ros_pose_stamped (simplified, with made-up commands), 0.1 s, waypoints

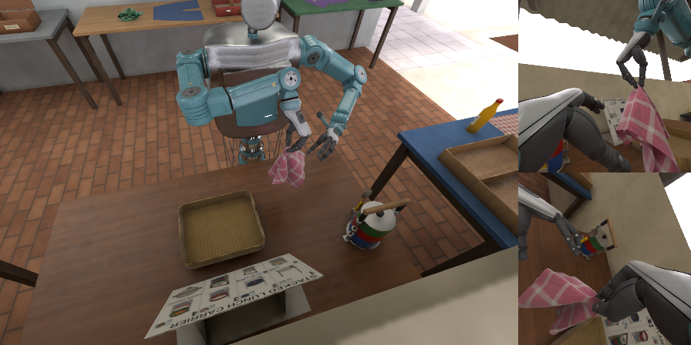R 449 34 1090, 7 -31 -95, 86 50 -10, 0, tips 16 34 124, 21 48 125, 3 45 125. L 416 156 995, 31 -82 -49, -79 7 -61, 96, tips 15 10 123, 21 -104 125, 4 -104 125. Base. Camera 958 -230 1664, -59 17 -79, 27 96 1
right_pose: {position: {x: 0.4490, y: 0.0338, z: 1.0903}, orientation: {x: 0.488, y: 0.858, z: -0.118, w: 0.107}}
right_gripper: {position: 0.0000}
right_thumb: {thumb_x: 0.0164, thumb_y: 0.0337, thumb_z: 0.1242}
right_index: {index_x: 0.0212, index_y: 0.0481, index_z: 0.1249}
right_middle: {middle_x: 0.0027, middle_y: 0.0453, middle_z: 0.1247}
left_pose: {position: {x: 0.4159, y: 0.1565, z: 0.9946}, orientation: {x: 0.471, y: -0.723, z: 0.494, w: 0.109}}
left_gripper: {position: 0.0960}
left_thumb: {thumb_x: 0.0148, thumb_y: 0.0101, thumb_z: 0.1233}
left_index: {index_x: 0.0209, index_y: -0.1043, index_z: 0.1247}
left_middle: {middle_x: 0.0042, middle_y: -0.1043, middle_z: 0.1254}
base: {forward: 0.0000, left: 0.0000, turn_left: 0.000}

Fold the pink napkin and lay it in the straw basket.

right_pose: {position: {x: 0.4550, y: 0.0266, z: 1.1107}, orientation: {x: 0.498, y: 0.863, z: -0.065, w: 0.059}}
right_thumb: {thumb_x: 0.0179, thumb_y: 0.0600, thumb_z: 0.1135}
right_index: {index_x: 0.0189, index_y: 0.0314, index_z: 0.1169}
right_middle: {middle_x: 0.0044, middle_y: 0.0394, middle_z: 0.1204}
left_pose: {position: {x: 0.4149, y: 0.1687, z: 1.0131}, orientation: {x: 0.402, y: -0.711, z: 0.573, w: 0.063}}
left_thumb: {thumb_x: 0.0149, thumb_y: 0.0103, thumb_z: 0.1232}
left_index: {index_x: 0.0208, index_y: -0.1039, index_z: 0.1249}
left_middle: {middle_x: 0.0043, middle_y: -0.1046, middle_z: 0.1254}
base: {forward: -0.0001, left: 0.0001, turn_left: 0.000}
